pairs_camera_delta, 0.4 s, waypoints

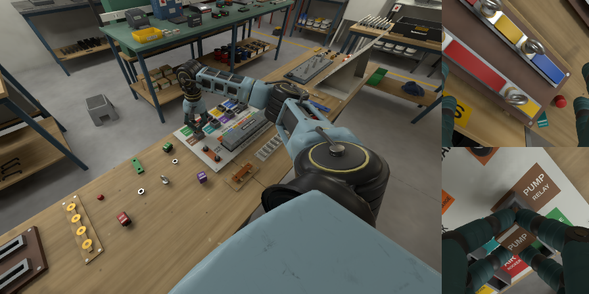R -99 -92 698, -1 63 78, -100 0 -1, 0, tips 19 -7 130, 19 8 130, -19 10 130, -19 -10 130. L -482 349 184, 0 63 78, 4 -77 63, 112, tips 19 66 131, 19 -66 131, -19 -66 131, -19 66 131. Base. Head -45 51. Camera 1447, 0 -63 -78

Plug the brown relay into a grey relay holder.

R: position x=+1 y=+17 z=+20 rotation rx=+0.3 ry=-0.4 rz=-0.1 thumb thumb_x=-1 thumb_y=+11 thumb_z=-5 index index_x=+1 index_y=-18 index_z=-9 middle middle_x=+1 middle_y=-18 middle_z=-9 ring ring_x=+1 ring_y=+18 ring_z=-9 | L: position x=+0 y=+0 z=+0 ring ring_x=+0 ring_y=+0 ring_z=+0 | base forward=+0 left=+0 turn_left=+0.0
